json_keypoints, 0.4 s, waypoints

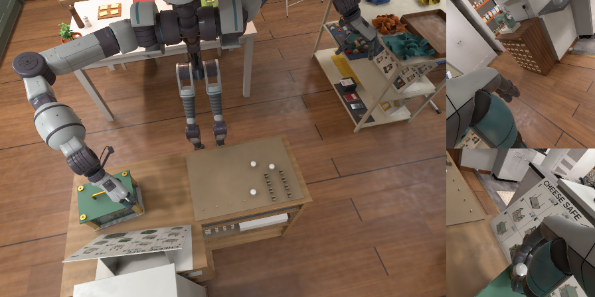R 745 -344 185, -1 0 -100, 79 61 -1, 18, tips 21 37 153, 34 75 155, 9 76 154. L 267 740 409, 0 1 -100, -38 -92 -1, 119, tips 22 14 152, 30 -130 154, 6 -130 154. Base. Camera 1173 57 1210, -52 3 -86, 12 99 -4
{"right": {"points": [746.6, -343.2, 305.1, 730.3, -355.3, 185.3, 760.6, -331.9, 184.9], "thumb": [21.3, 37.0, 152.9], "index": [33.6, 75.1, 154.8], "middle": [8.7, 76.3, 154.3]}, "left": {"points": [267.3, 738.3, 529.0, 240.5, 675.2, 408.5, 293.3, 803.8, 409.6], "thumb": [21.5, 13.6, 151.9], "index": [29.9, -129.6, 153.6], "middle": [5.8, -130.1, 154.5]}, "base": [0.0, 0.0, 0.000]}

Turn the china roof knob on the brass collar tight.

{"right": {"points": [746.0, -342.8, 304.1, 733.8, -345.9, 184.1, 757.0, -341.1, 184.0], "thumb": [22.5, 49.0, 149.5], "index": [32.1, 67.5, 152.4], "middle": [8.2, 69.7, 152.2]}, "left": {"points": [267.5, 738.1, 529.4, 240.7, 675.1, 408.8, 293.5, 803.7, 410.0]}, "base": [-0.1, 0.0, 0.000]}
